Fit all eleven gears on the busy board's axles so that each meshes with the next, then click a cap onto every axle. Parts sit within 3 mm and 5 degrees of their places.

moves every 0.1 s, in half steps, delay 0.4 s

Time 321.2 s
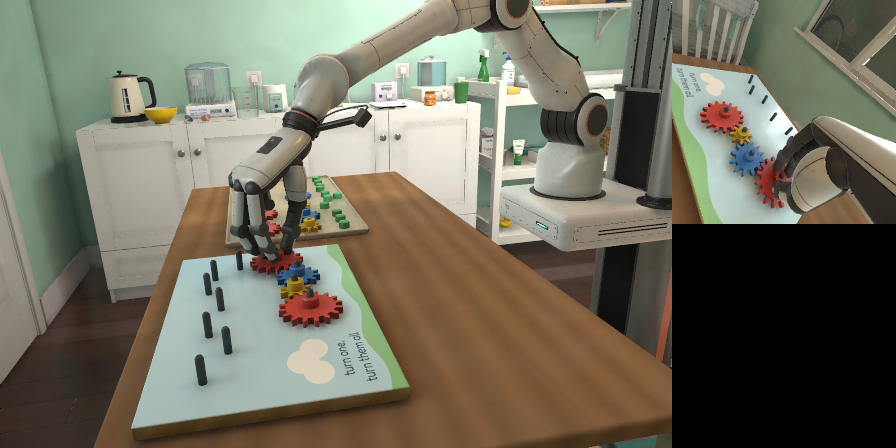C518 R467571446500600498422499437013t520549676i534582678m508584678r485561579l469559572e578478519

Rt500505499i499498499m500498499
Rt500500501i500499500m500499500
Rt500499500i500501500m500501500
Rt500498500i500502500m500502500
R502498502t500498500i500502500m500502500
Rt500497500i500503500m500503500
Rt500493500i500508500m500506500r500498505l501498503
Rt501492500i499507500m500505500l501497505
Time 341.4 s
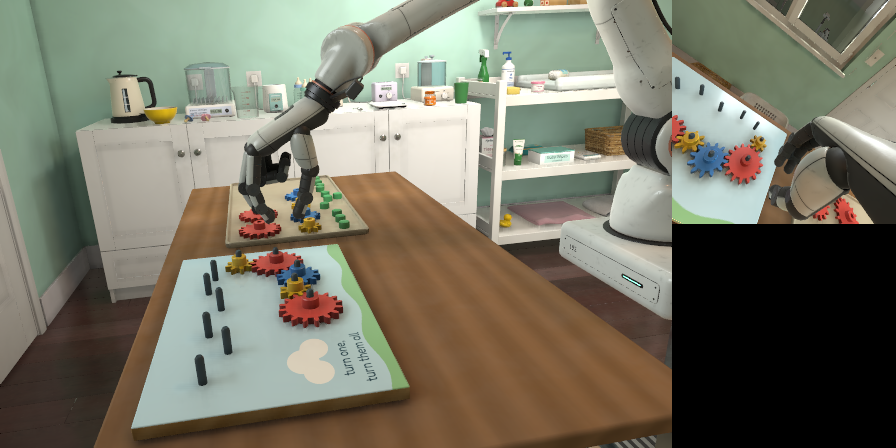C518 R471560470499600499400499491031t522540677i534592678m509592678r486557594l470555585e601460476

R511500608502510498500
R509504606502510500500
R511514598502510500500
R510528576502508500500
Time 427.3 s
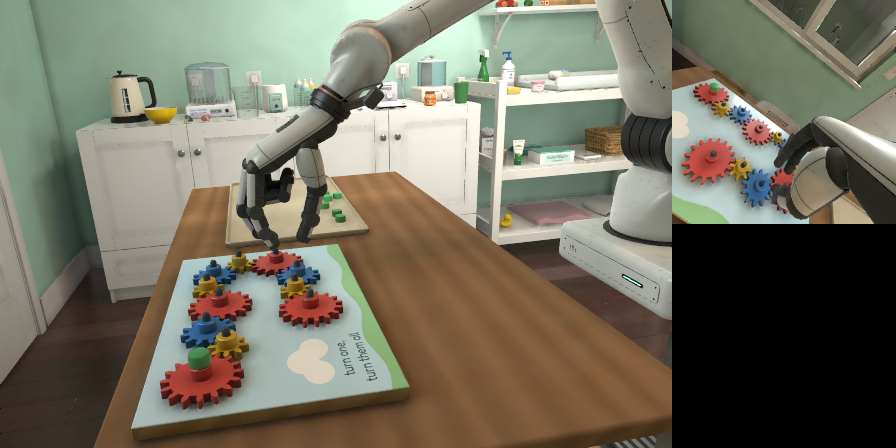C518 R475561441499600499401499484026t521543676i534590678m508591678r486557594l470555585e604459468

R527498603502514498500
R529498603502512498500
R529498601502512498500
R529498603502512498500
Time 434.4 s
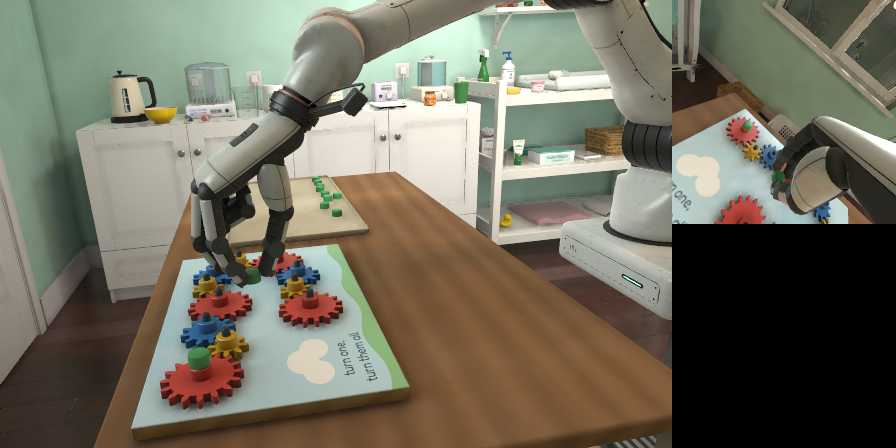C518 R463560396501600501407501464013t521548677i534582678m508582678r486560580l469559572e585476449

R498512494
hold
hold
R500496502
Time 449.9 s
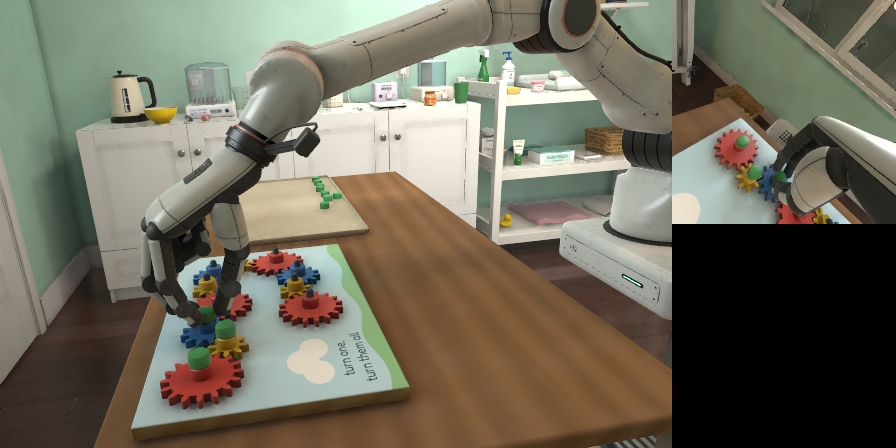C518 R451569392500600500406500466012t521549676i534581678m509583677r486560581l469559573e576488446

R502502502
R500494502
R500490502
R502488502
hold
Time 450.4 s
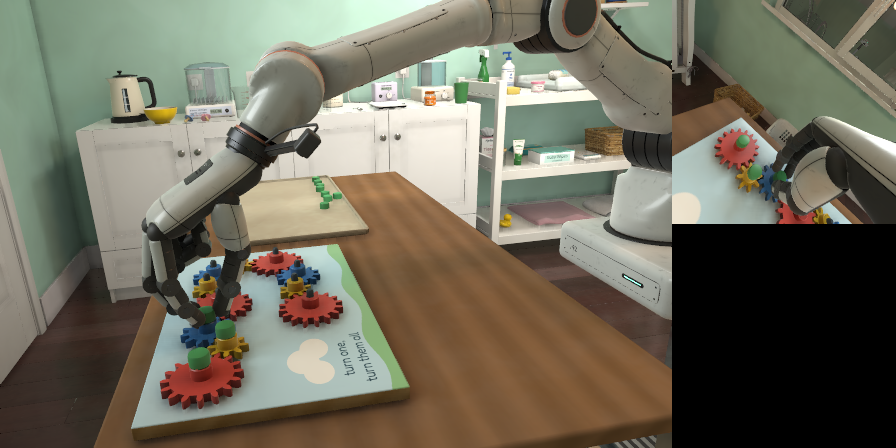C518 R451569392500600500406500466011t521549676i534580677m508582677r486561580l469560573e576488446

hold
Rt503526491i497488496m500487494
Rt501509497i499496498m500495498
Rt500499500i500501500m500501500
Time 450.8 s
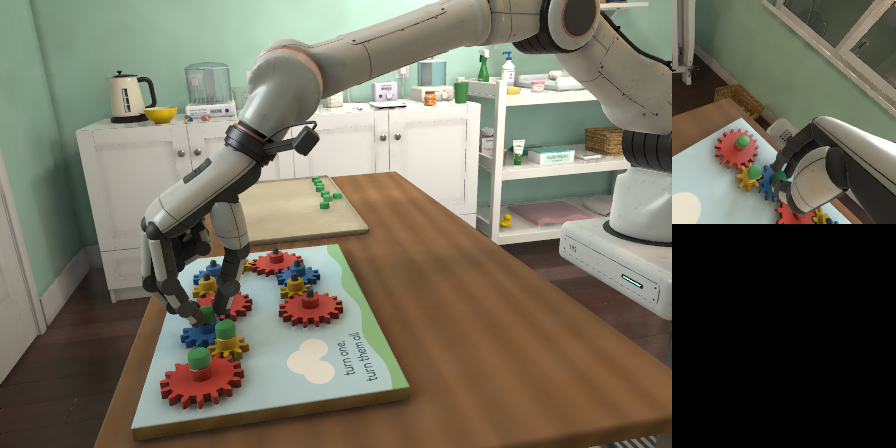C518 R452568392501600500406500466011t521550676i535580678m508583678r486561580l469560573e576488446

Rt500499500i500501500
R500492502t500499500i500502500m500502500
Rt500498500i500503500m500502500
R502504502t500495500i500507500m500505500r500497504l501497503
Ri499507500r500498504l500498504
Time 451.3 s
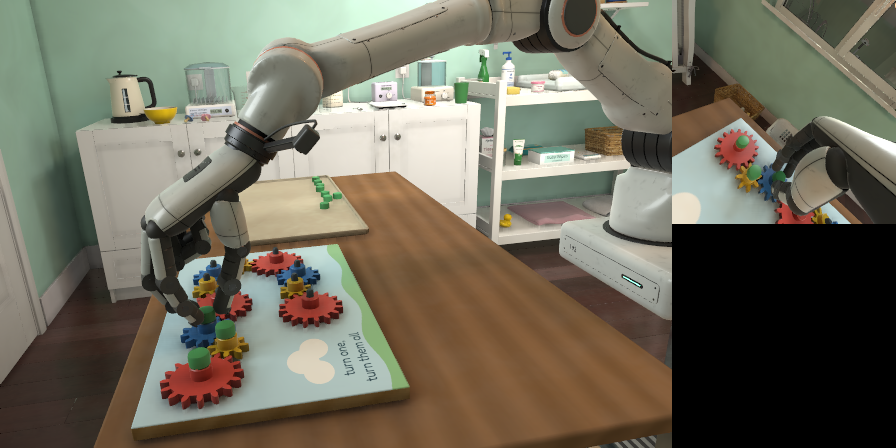C518 R451567392500600500406500466014t521548676i535582678m508584678r486561580l469560573e576487447

Rr500498509l501497508
Rm501501500r500499507l501500505
R502496502r500500505l501500503
R502482502t501499501r500500503l500500502
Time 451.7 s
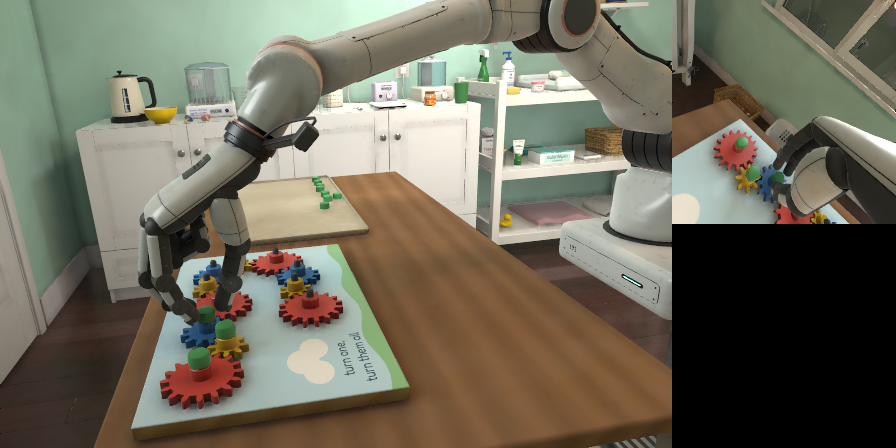C518 R451567392500600500406500466023t521544676i535588678m508589678r486559583l469557575e576488446

R502468508r500500503l500500502
R510466536500502500500l500500502
R517478569500506500500r500499502l501500502
R522488593500510500500
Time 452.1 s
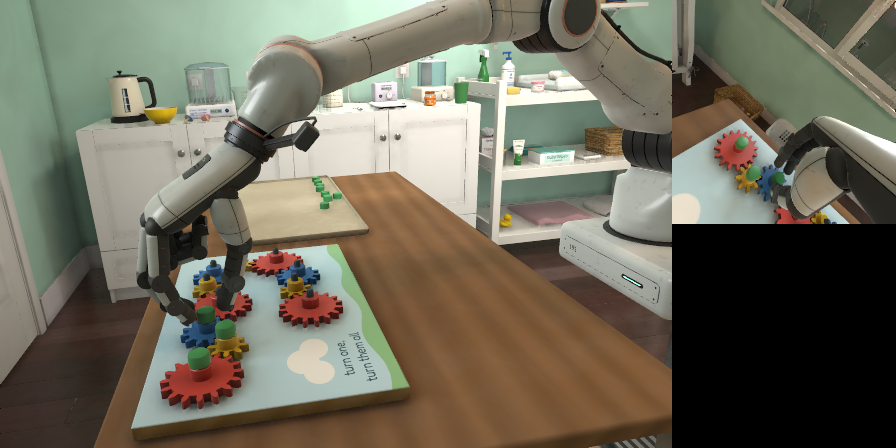C518 R451566392500600500406500466026t521543676i534590678m509590678r486558590l469557581e576487447

R523494601500510500500
R525498603500510498500l500499501
R525500605502512498500
R525498605502512498500
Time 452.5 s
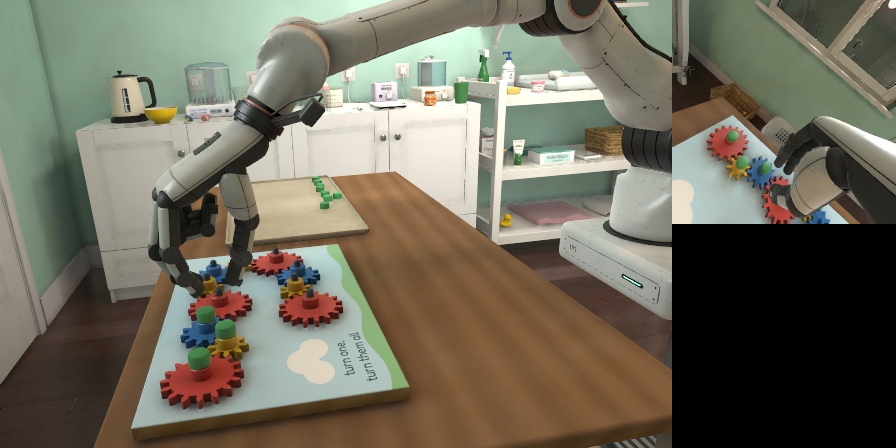C518 R454561405499600500404499470026t521542677i534590678m509590678r486557593l470556583e581479453

R527498605502512498500
R525498605502512500500
R525500605502514500500
R525498603502514498500
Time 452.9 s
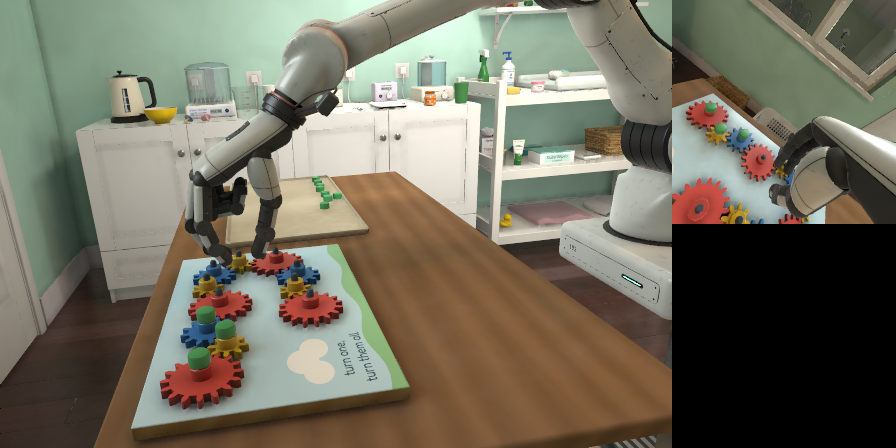C518 R460561427500600499402499479026t521542677i534590678m509590678r486557594l469555584e588470462

R525498603502514498500
R525498605500514498500
R525498603500514498500
R525498605502514500500
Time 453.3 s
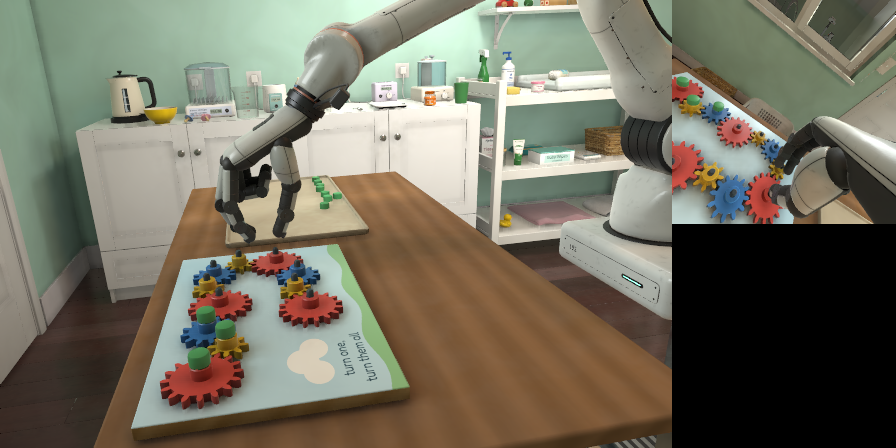C518 R465561450499600500401499488026t521542677i534590678m509590678r486557594l469555584e595464469

R525498603502514500500
R525500603502514498500
R525498603502512498500
R525498603502512498500
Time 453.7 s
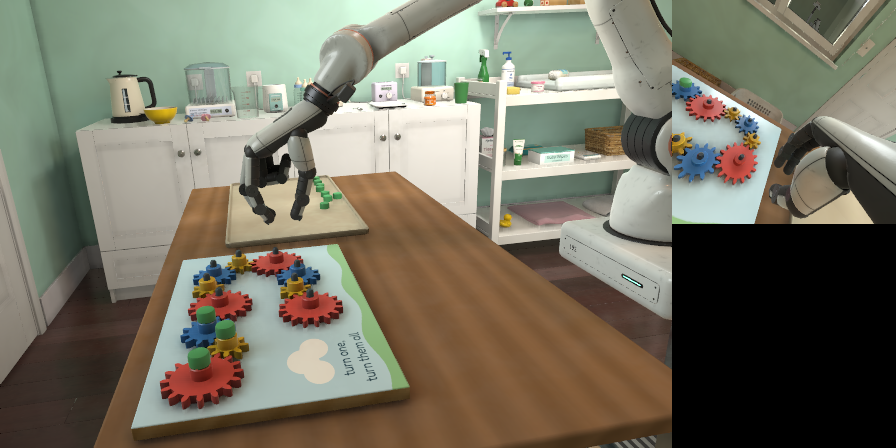C518 R470561472499600499400499499026t521542677i534590678m509590678r486557594l469555584e601461475

R525498603502514500500
R525498603502514500500
R525498603502512500500
R525498603502512498500
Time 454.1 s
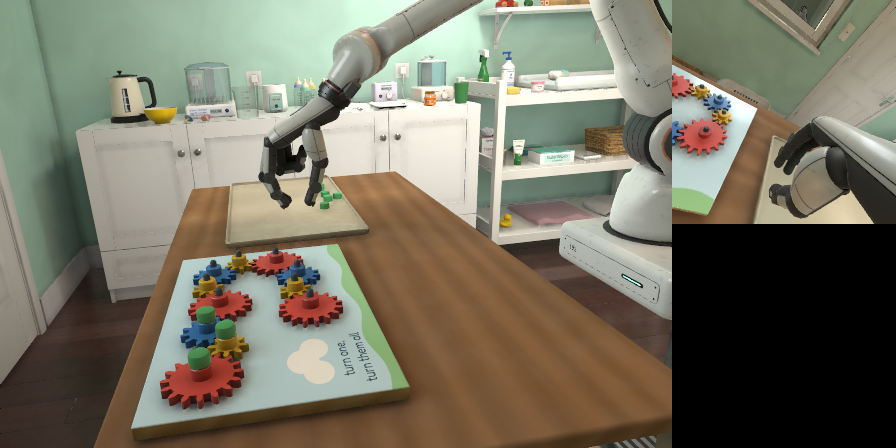C518 R476561495500600499400500509026t521542677i534590678m509590678r486557594l469555584e604459481

R525502603502512498500
R525510597502510500500
R522518591502510500500
R517532571502510500500
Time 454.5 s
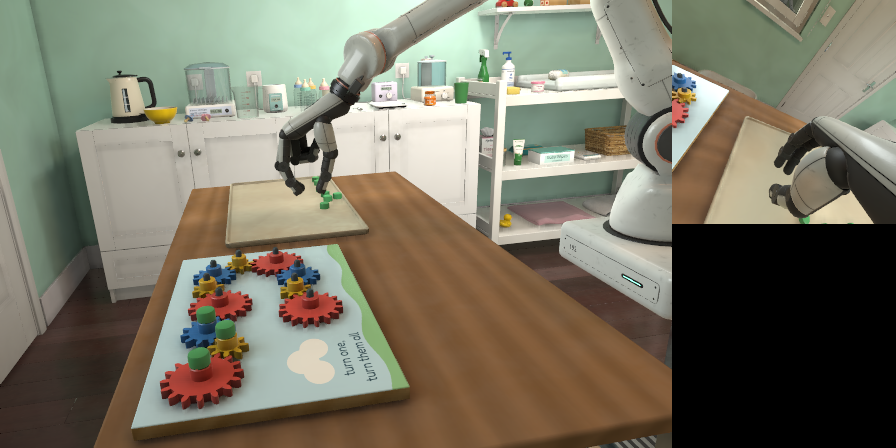C518 R481561518500600499402500519026t521542677i534590678m509590678r486557594l469555584e606459486

R512540543502506500500
R507536520502504500500
R504524508
R502510500
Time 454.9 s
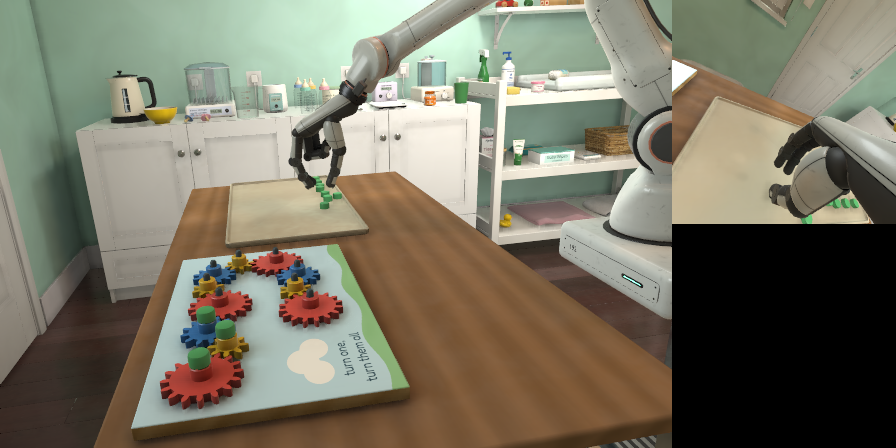C518 R485566537500600499403500526026t521542677i534590678m509590678r486557594l469555584e604461492

hold
hold
hold
hold
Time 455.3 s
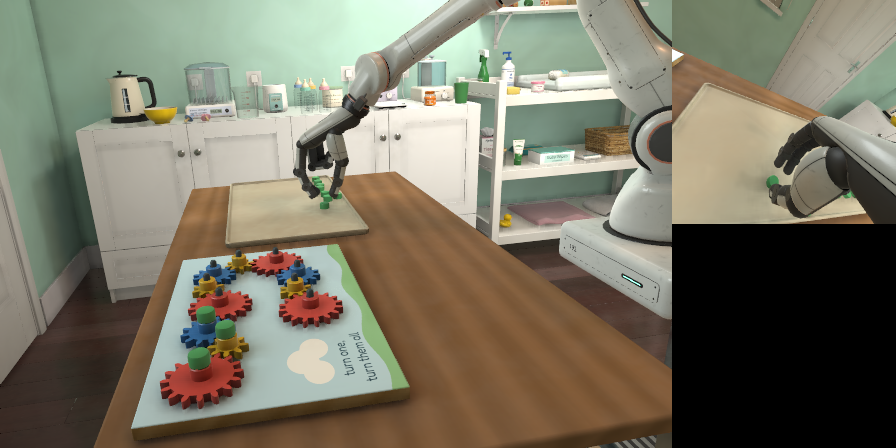C518 R486572540500600500404500528026t521542677i534590678m509590678r486557594l469555584e602462494

R502498498
R502498496
hold
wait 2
R502512502
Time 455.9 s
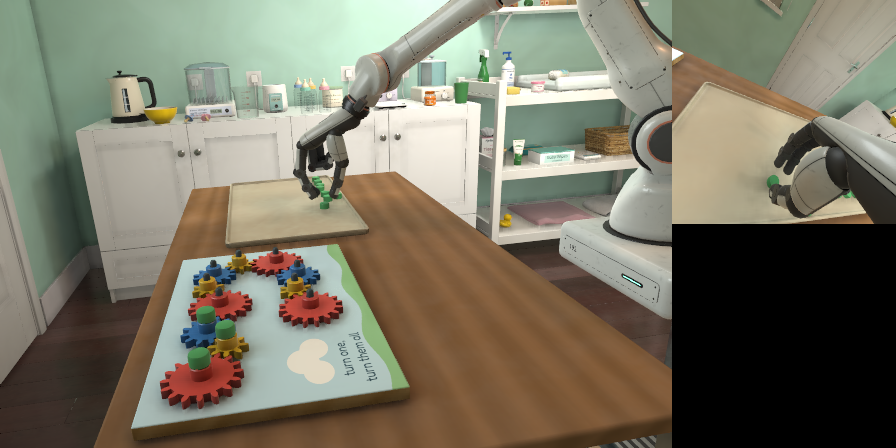C518 R486572540500600500404500528026t521542677i534590678m509590678r486557594l469555584e603462494

R504526504
R504528504
R502516502
R502508500
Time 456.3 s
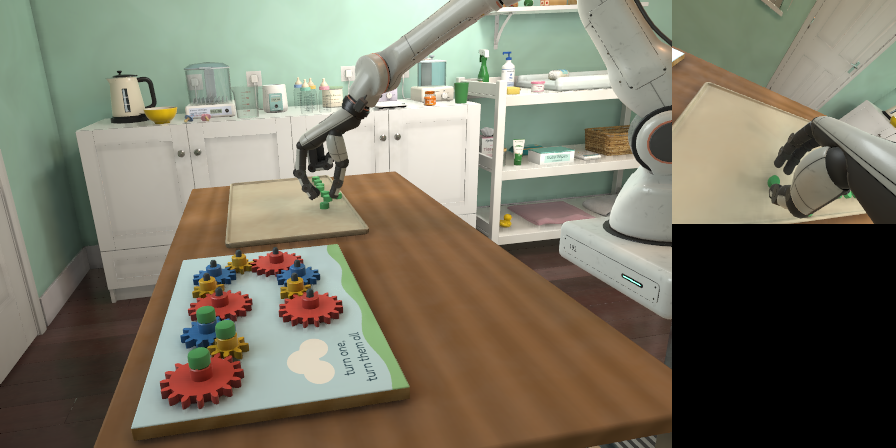C518 R486573539500600500404500528026t521542677i534590678m509590678r486557594l469555584e602462494

R502504498
hold
hold
Rt500504500i500498501m500497500
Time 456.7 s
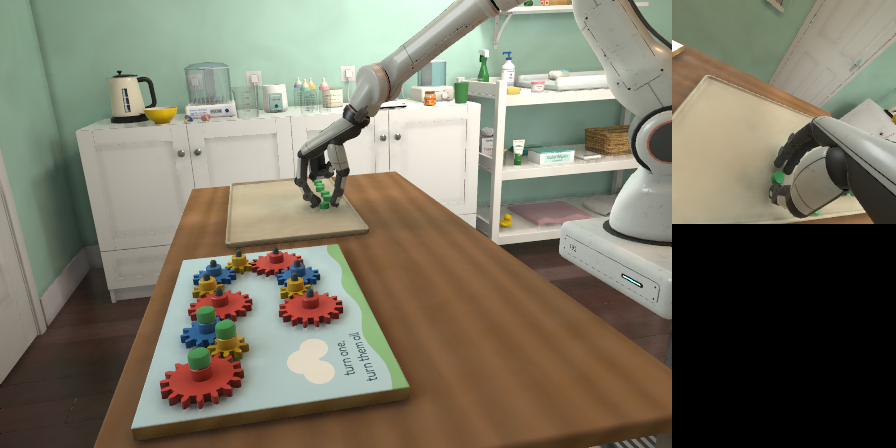C518 R486577540500600500404500528026t521542677i534590678m509590678r486557594l469555584e601463495

Rt500506500i500496501m500495500
Rt500506500i500495500m500495500
Rt500506500i500493500m500495500
R502502500t500501500i500493500m500499500
Rt500502499i500498499m500499499
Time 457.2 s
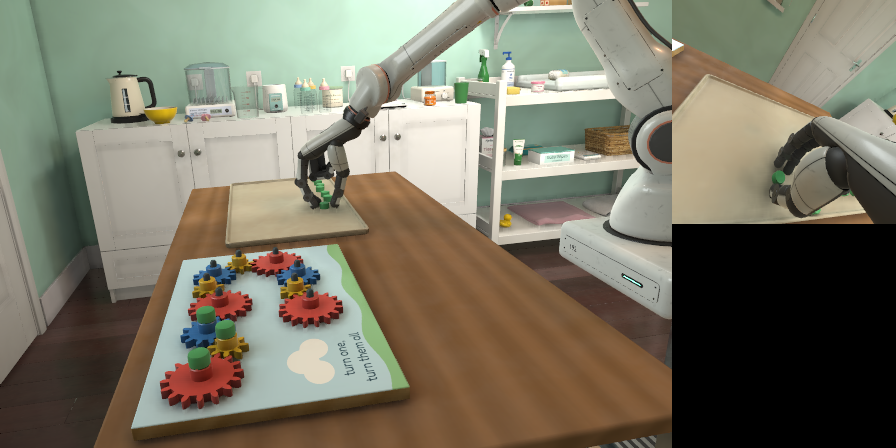C518 R486577540500600500404500528022t521545677i534589679m509587678r486557594l469555584e601463495

Rt500506498i499498499m500497499r500500499
Rt501511497i499497498m499496498r500500496l501501497
R502498500t501513496i499496498m499495498l501501496
R502486500t501512497i499495498r500500496
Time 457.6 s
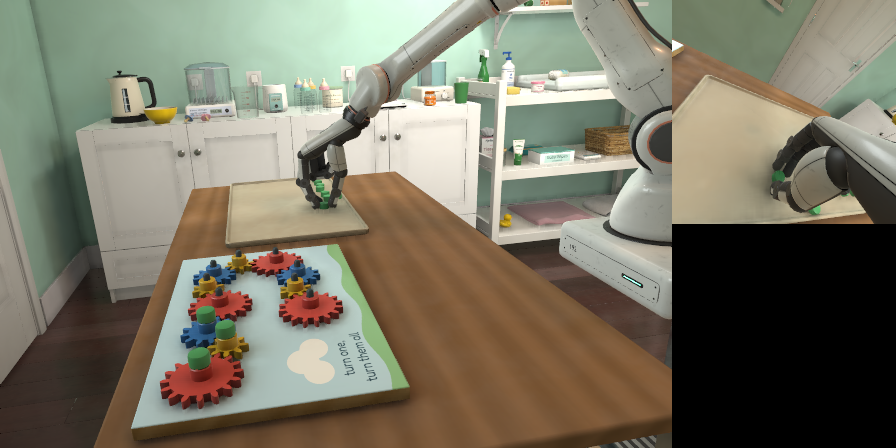C518 R486577540500600500404500528016t521547677i534583679m509585678r486557594l469555584e600464495

R502466498m500495498r500500496l501501496
R497442486500498502500t501510497r500500496
R492432468500496500500r500501496l501501497
R485438443500494500500r500501496l500501497
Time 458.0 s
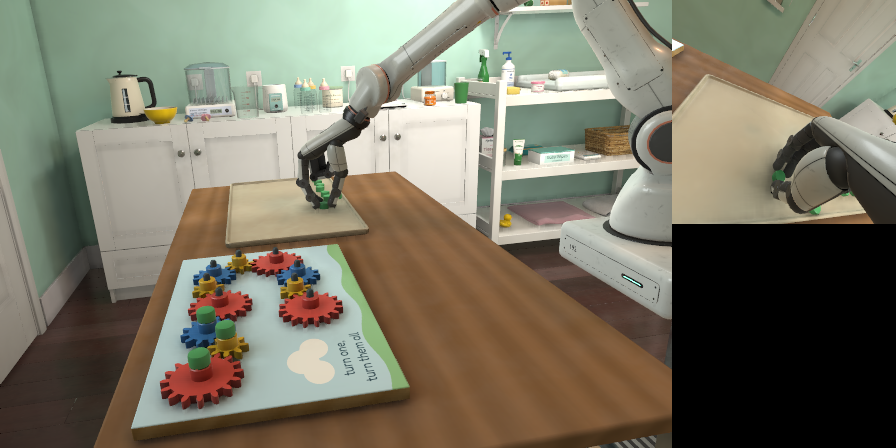C518 R486577540500600500404500528014t521549676i534584678m508584678r486557590l470556581e601463495

R480452419500490500500
R477470403500488500500r499501496l500501497
R477484401500488498500
R475494399500488498500t500510497r499501497l500501497
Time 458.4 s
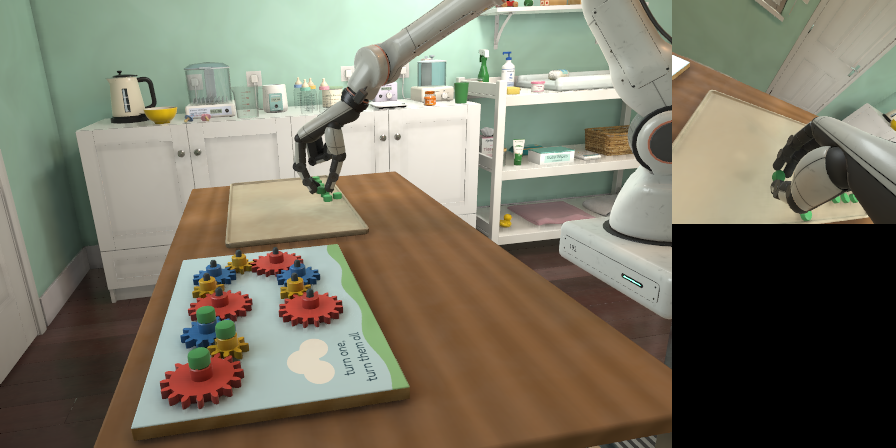C518 R484564533500600500403500526014t521549676i534584678m509584678r486558585l470558577e605460491

R473494397498488500500r500502498
R475498397498488502500
R477498401498486502500
R475498399498486500500
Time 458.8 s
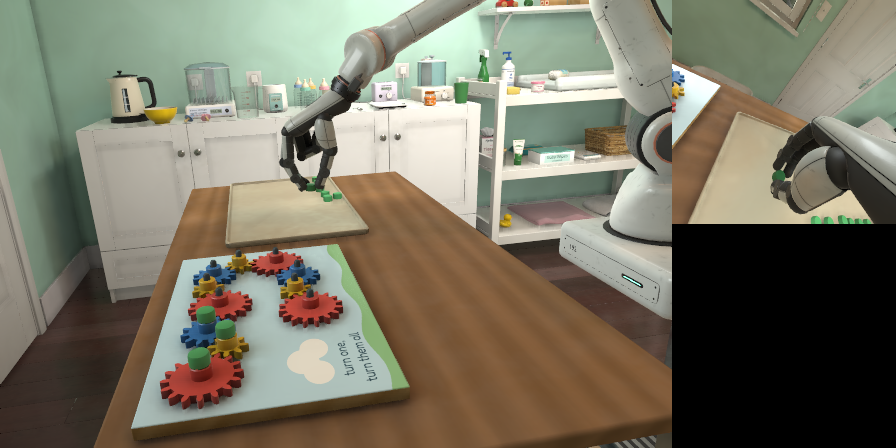C518 R479560512501600501401500517014t521549676i534584678m509584678r486559581l469559573e605459485

R475498399498486500500
R475500397498486500500
R477498401498486502500
R475498399498486502500
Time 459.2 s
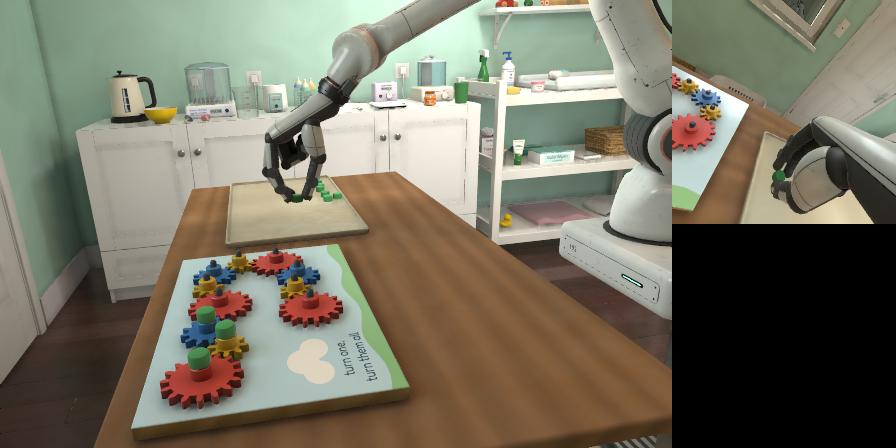C518 R473560490500600501400500507014t521549676i534584678m509584678r486560579l469559572e602460479

R475498399498486502500
R475498401498488500500
R475498401498488500500
R475498401498486502500
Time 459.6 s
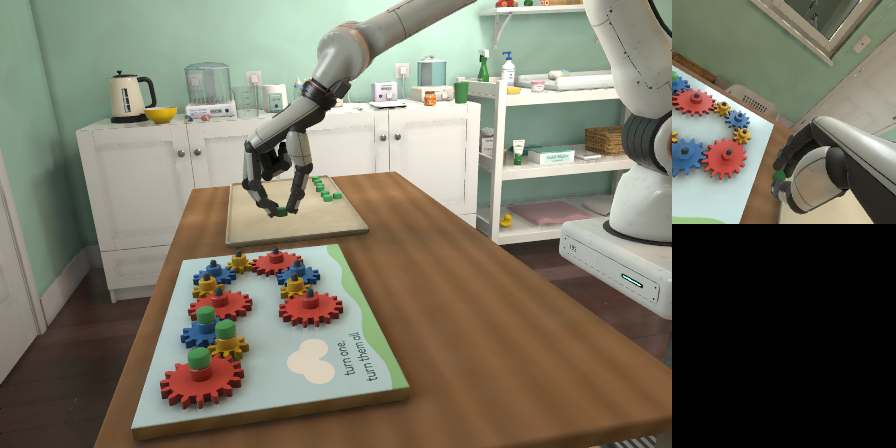C518 R467560467500600501400500496014t521549676i534584678m509584678r486560579l469559572e598462474

R475498399498488502500
R475498399498488502500
R475498401498488502500
R475498405498488502500
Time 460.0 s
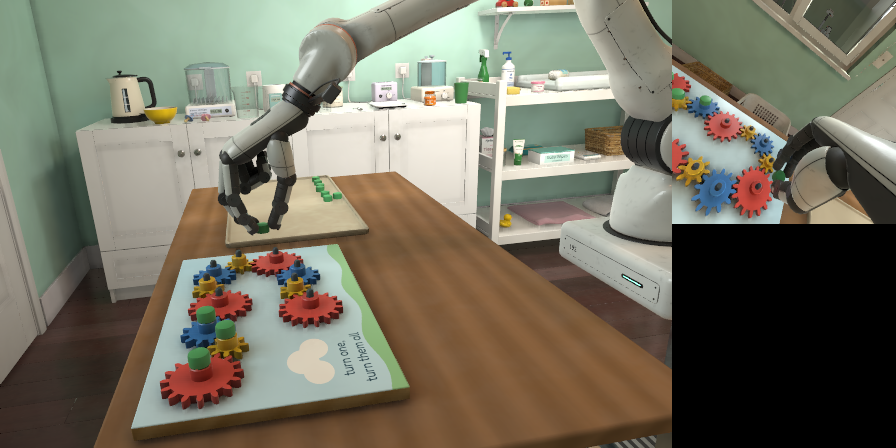C518 R461560445501600501401501486014t521549676i534584678m509584678r486560579l469559572e591467467

R478500409498490502500
R480504423498492502500
R485510441498494502500
R492514464
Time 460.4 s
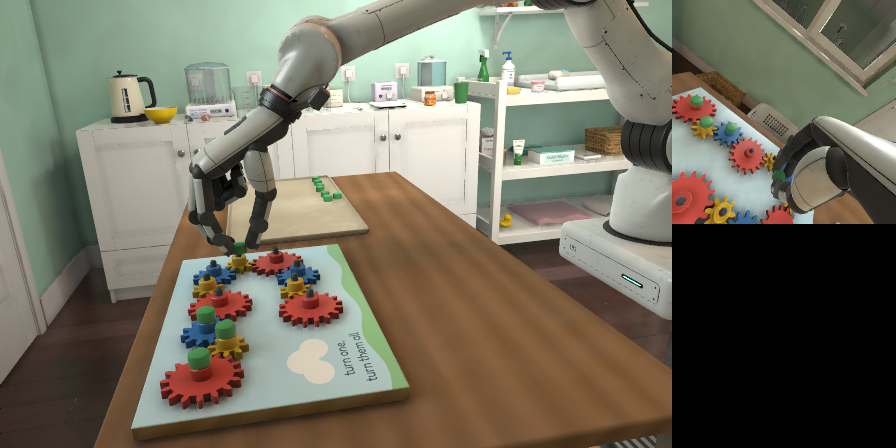C518 R455560423501600501403501478014t521549676i534584678m509584678r486560579l469559572e584474459

R497514484
R500506498
R500502502
hold
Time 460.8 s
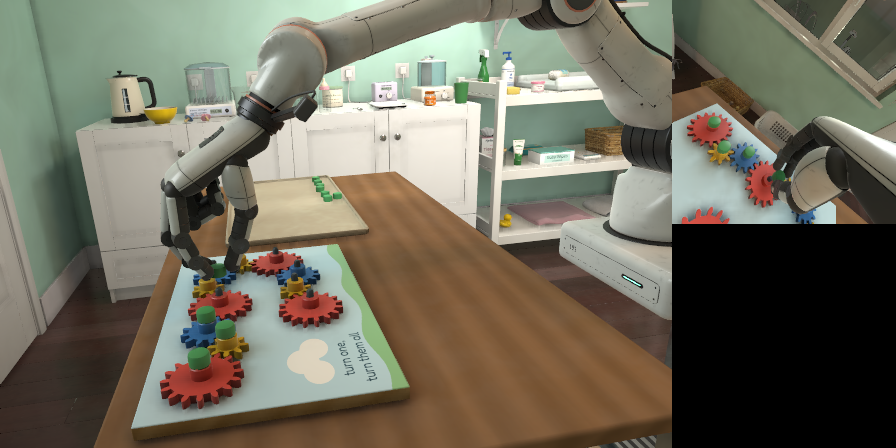C518 R452563409500600501404501473014t521549676i534584678m509584678r486560579l469559572e579480454

hold
hold
hold
R502498504
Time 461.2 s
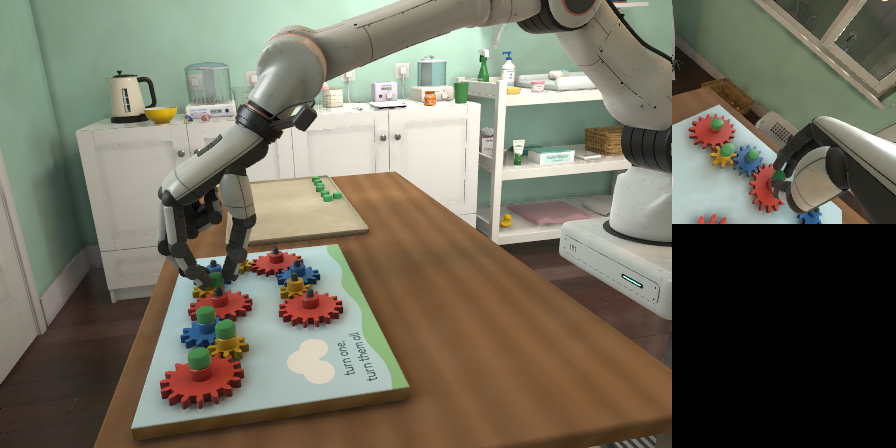C518 R451564409500600500404500473014t521549676i534584678m509584678r486560579l469559572e579481453

R502498506500498500500
hold
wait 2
R502504504
R504510506
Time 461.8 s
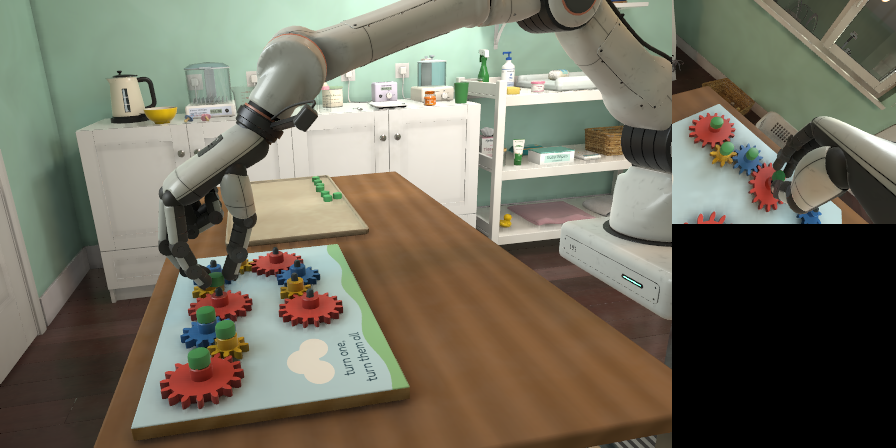C518 R451564409500600500404500472014t521549676i534584678m509584678r486560579l469559572e579480454

R504514504
R502512502
R502514502
R502512502
R502510500
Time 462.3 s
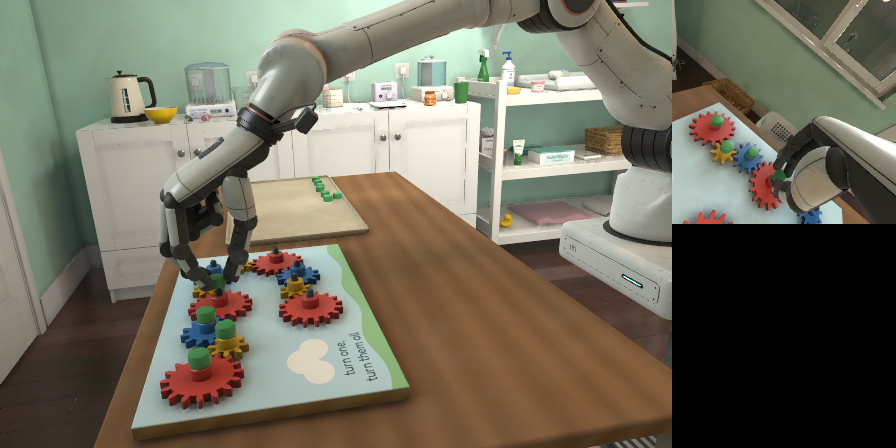C518 R452566410500600500404500472014t521549676i534584678m509584678r486560579l469559572e579480454

R502512500
hold
R502510502
hold
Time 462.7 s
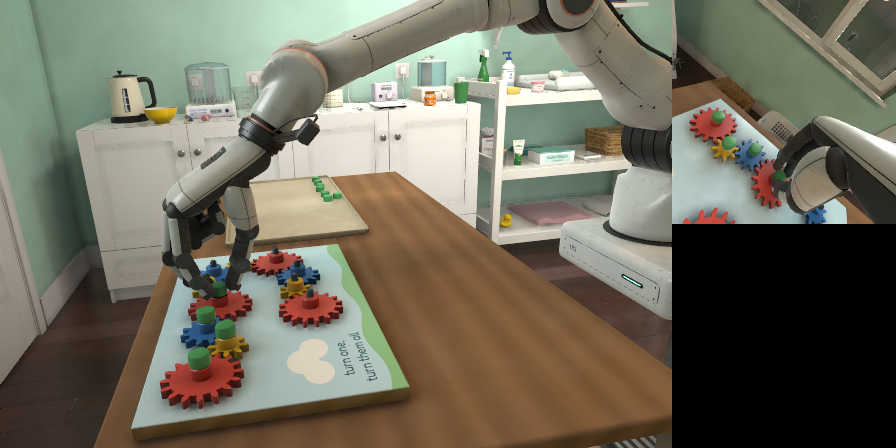C518 R452568410500600500404500472014t521549676i534584678m509584678r486560579l469559572e579481454

hold
Rt501520494i498491497m500492497r499501501l501499502
Rt503532488i497485495m499487494
R502514500t504537485i497483494m499484493l500500501
